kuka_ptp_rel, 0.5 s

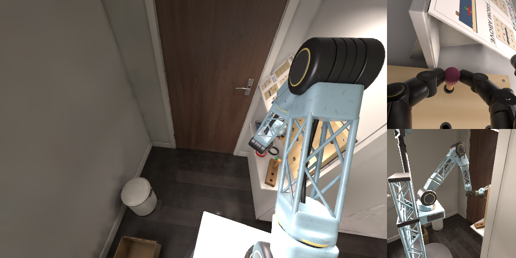R joints -8 37 -4 130 36 -78 -8, 778 -100 360, 86 -50 -1, 3 3 100, 16, tips 0 -21 175, 30 95 176, 0 19 177, -30 94 176. Torso joints 507. Base. Camera 17 227 939, 66 20 -73, 29 -96 0

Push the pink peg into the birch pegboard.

PTP_REL {A1 0.57, A2 0.11, A3 -0.37, A4 0.09, A5 -1.42, A6 0.12, A7 0.59}
GRIP(1.5)
